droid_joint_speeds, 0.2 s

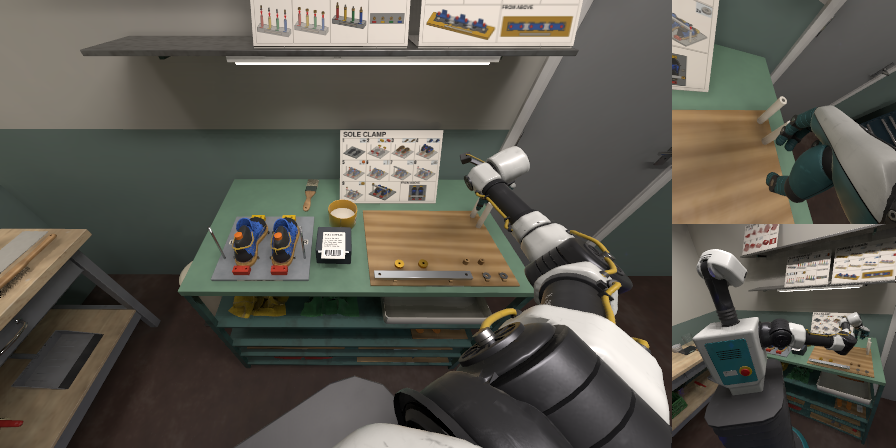R joints 10 66 65 35 -65 54, 360 -768 186, 0 0 -100, 34 -94 0, 36, tips 15 21 125, 23 72 125, 7 73 125, -10 40 66, -21 39 59. Torso joints 455. Base. Head -30 45. Camera 60 -42 710, 61 -35 -71, -50 -87 0

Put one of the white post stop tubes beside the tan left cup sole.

[-0.09, 0.05, 0.09, 0.03, -0.01, 0.09, 0.62, 0.000, 0.000, 0.000, 0.000, 0.000, 0.000, 0.000, 0.000, 0.000, 0.000, 0.000, 0.000, 0.000, 0.000, 0.000, 0.000, 0.013, -0.184, 0.00, 0.00, 0.00]
